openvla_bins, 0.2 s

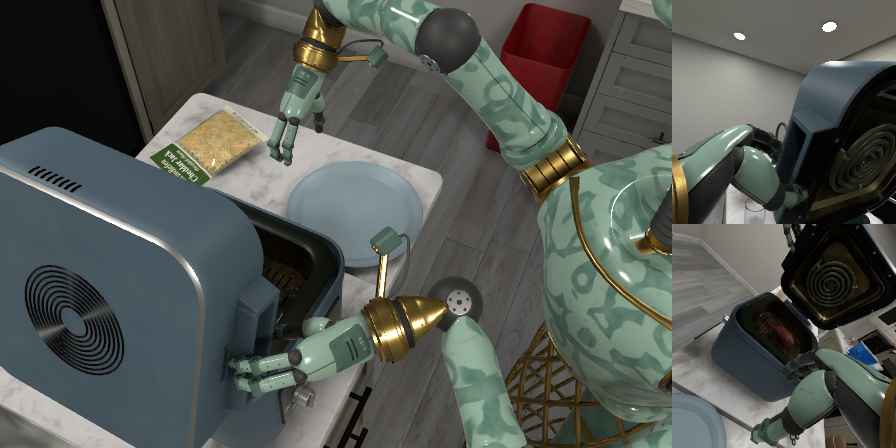R -50 -122 1006, 0 62 78, -60 63 -50, 68, tips 13 -1 105, 18 79 105, 3 80 105. L -79 126 673, -85 10 51, 43 -42 80, 39, tips 13 -15 104, 18 -66 105, 4 -66 106. Camera 975, 0 -62 -78

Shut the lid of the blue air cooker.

127 128 128 128 128 128 216 128 128 128 128 128 128 128 128 128 136 120 141 101 117 138 77 128 128 128 128 128 128 128 128 128
